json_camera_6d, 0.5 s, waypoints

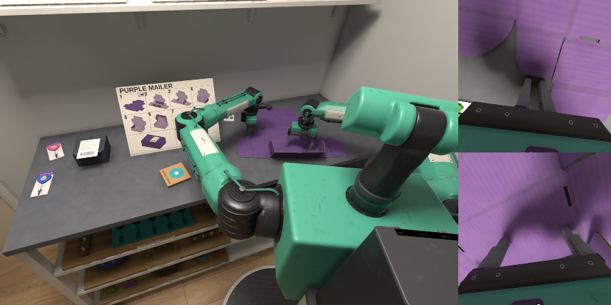R 338 -33 1148, -4 74 67, 98 16 -11, 100. L 99 -102 1212, -4 73 68, 6 68 -73, 14. Base. Camera 747, 4 -74 -67
{"right": {"position": [0.338, -0.033, 1.148], "rotation": [0.191, -0.655, 0.731, 0.981, 0.160, -0.113], "gripper": 0.100}, "left": {"position": [0.099, -0.102, 1.212], "rotation": [0.997, -0.012, 0.072, 0.061, 0.678, -0.732], "gripper": 0.014}, "base": [0.000, 0.000, 0.000]}

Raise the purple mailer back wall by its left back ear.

{"right": {"position": [0.337, -0.021, 1.159], "rotation": [0.190, -0.653, 0.733, 0.981, 0.164, -0.108], "gripper": 0.100}, "left": {"position": [0.106, -0.102, 1.214], "rotation": [0.998, 0.064, -0.008, -0.049, 0.673, -0.738], "gripper": 0.024}, "base": [0.000, 0.000, 0.000]}
